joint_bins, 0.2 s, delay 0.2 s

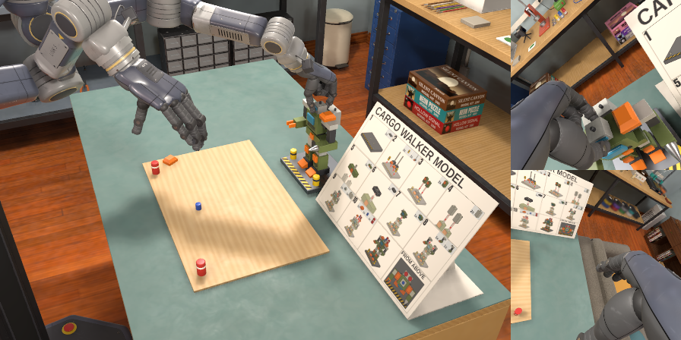R joints -66 83 51 102 -71 -97 -25, 481 -63 412, 0 0 -100, 100 0 0, 96, tips 15 -12 123, 21 106 124, 4 106 125, -13 107 122, -28 104 102. L joints 44 84 -94 49 60 -57 53, 677 446 211, 2 0 -100, -80 -60 -2, 12, tips 14 -27 124, 16 -64 124, 7 -45 63, -10 -42 56, -22 -42 51. Torso joints 698. Base. Camera 827 -809 914, -20 78 -59, 97 25 -1

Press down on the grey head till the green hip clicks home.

128 128 128 129 128 127 127 255 128 128 128 128 128 128 128 128 128 128 128 128 128 128 128 132 131 128 137 125 125 133 0 125 151 139 124 109 139 128 128 128 128 128 128 128 128 128 128 128 128 128
